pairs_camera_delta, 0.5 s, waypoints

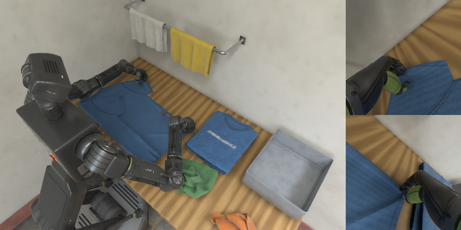R 73 88 1376, 1 62 78, 66 -59 46, 0, tips 11 50 119, 18 56 125, 2 58 126, -13 50 122, -27 52 109. L -214 -231 1647, 2 65 76, -66 58 -48, 33, tips 15 -26 123, 21 -72 124, 4 -76 124, -12 -74 122, -27 -76 110. Base. Camera 1924, 0 -65 -76

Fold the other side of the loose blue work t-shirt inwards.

R: position x=+0 y=+1 z=+1 rotation rx=-0.1 ry=+0.0 rz=+0.0 thumb thumb_x=+8 thumb_y=+23 thumb_z=-13 index index_x=+2 index_y=-20 index_z=-9 middle middle_x=+2 middle_y=-12 middle_z=-5 ring ring_x=+0 ring_y=+0 ring_z=+0 little little_x=+0 little_y=+0 little_z=+0 | L: position x=-3 y=+5 z=+2 rotation rx=-0.4 ry=-0.5 rz=+0.4 grip=-30 thumb thumb_x=+1 thumb_y=-15 thumb_z=-2 index index_x=-1 index_y=+13 index_z=-1 middle middle_x=+1 middle_y=+12 middle_z=+0 ring ring_x=+0 ring_y=+11 ring_z=+0 little little_x=+0 little_y=+11 little_z=+0 | base forward=+0 left=+0 turn_left=+0.0
